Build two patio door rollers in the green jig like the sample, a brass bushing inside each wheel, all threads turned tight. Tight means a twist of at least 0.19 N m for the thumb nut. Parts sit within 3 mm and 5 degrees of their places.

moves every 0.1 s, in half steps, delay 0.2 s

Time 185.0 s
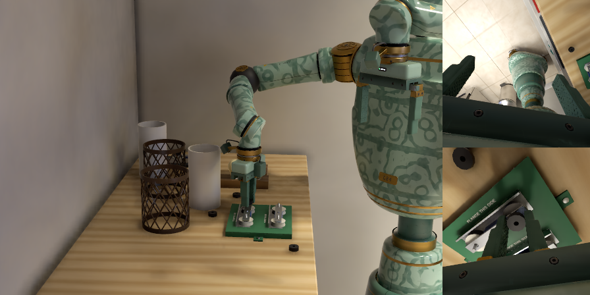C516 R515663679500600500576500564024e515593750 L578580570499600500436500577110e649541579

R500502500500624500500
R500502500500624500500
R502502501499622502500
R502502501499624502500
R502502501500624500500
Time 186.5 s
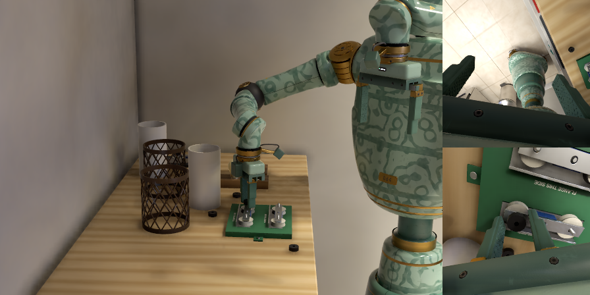C516 R515663679500600500557500418034e518603752 L578580570499600500436500577110e648541579

R500498500500376500500
R500498500500378500500
R500498500500378500500
R502498501501378498500
R500498500501376498500
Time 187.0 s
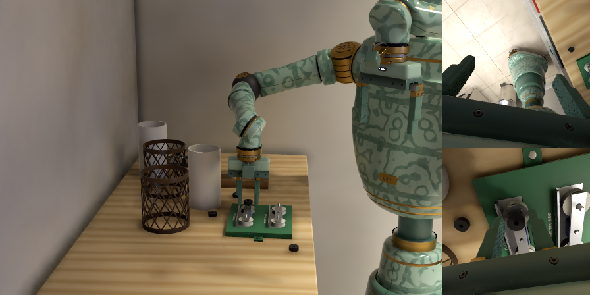C516 R515663679500600500599500515034e515596751 L578580570499600500436500577110e648541579

R500500500500376500500
R500500500500378500500
R501498503500376500500
R500498500500376500500
R500500500500376500500e498486495
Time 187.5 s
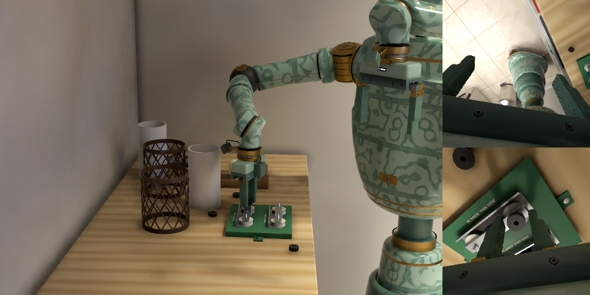C516 R515663679500600500530500595034e514589749 L578580570499600500436500577110e648541579

R502500501501376498500
R502498501500378500500
R500498500500386500500
R500498500500426500500
hold
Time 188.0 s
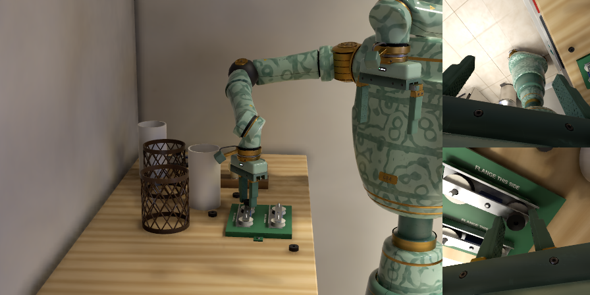C516 R515663679500600500430500571034e513585748 L578580570499600500436500577110e649541579

hold
R500500500502500501500
hold
R502498501500500500500
R501498503
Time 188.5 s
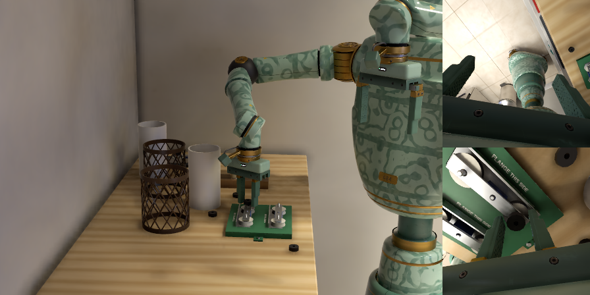C516 R515663679500600500421500561034e513584747 L578580570499600500436500577110e649541579

hold
R500500500500508500483
R500500500500550500500
R500500500500594500500
R500502500500618500500
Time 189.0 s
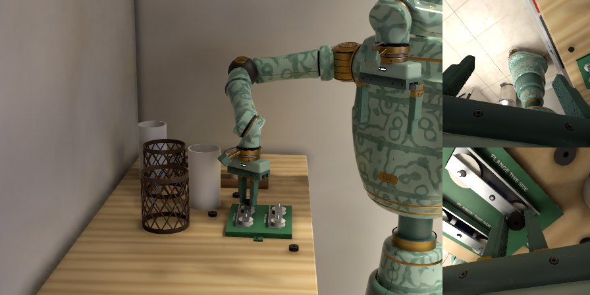C516 R515663679500600500437500578024e513585748 L578580570499600500436500577110e649541579

R500502500500622500500
R500502500499624502504
R500502500499624502500
R500502500500624500500
R500502500498624499500
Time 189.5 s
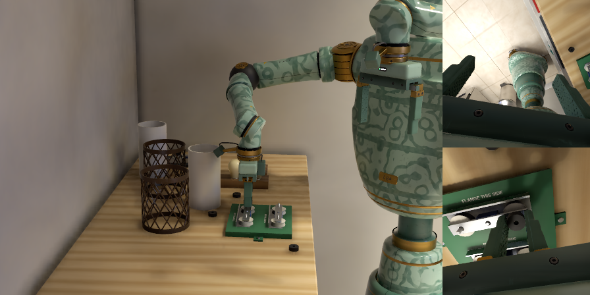C516 R515663679500600500531500595024e514590749 L578580570499600500436500577110e649541579

R500502500499622502500
R500502500499624502500
R500502500499624502500
R501502503499624502500
R501502503500624500500
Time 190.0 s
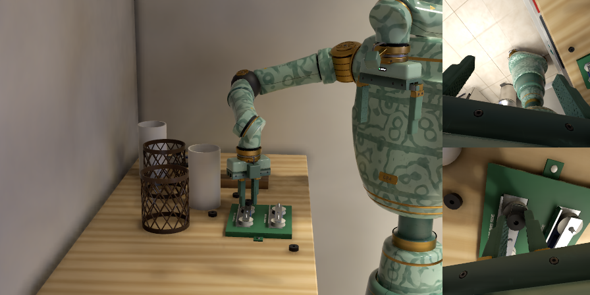C516 R515663679500600500599500515024e516596751 L578580570499600500436500577110e649541579

R502502501500624500500
R500502500500624500500
R500502500499622502500
R502502501501622503500e513536501
R502502501502616501500
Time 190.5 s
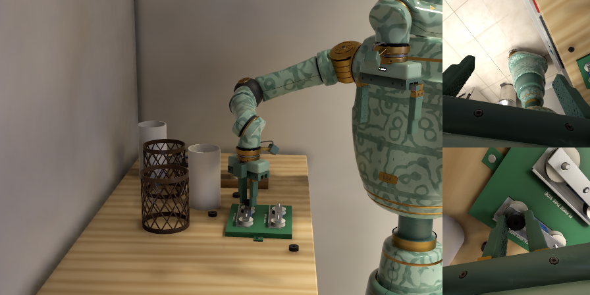C516 R515663679500600499557499418024e518602752 L578580570499600500436500577110e649541579

R502502501500574500500
R500502500500520500510
R500502500500456500500
R500500500500406500500
R502496501500382500500
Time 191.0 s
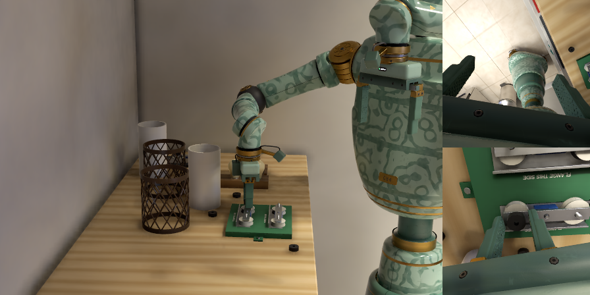C516 R515664679500600500527500404034e519606752 L578580570499600500436500577110e648541579

R502496501500376500500
R502496501500376500500
R500498500500376500500
R500498500501376498500
R500500500501376498500
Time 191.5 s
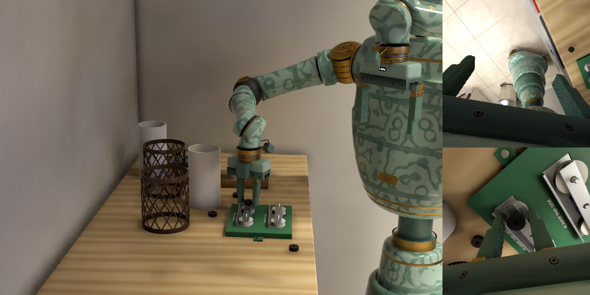C516 R515663679500600500598500482034e516599751 L578580570499600500436500577110e648541579

R500500500500376500500
R501498503500376500500
R501498503500378500500
R502498501500378500500
R500500500500376500500
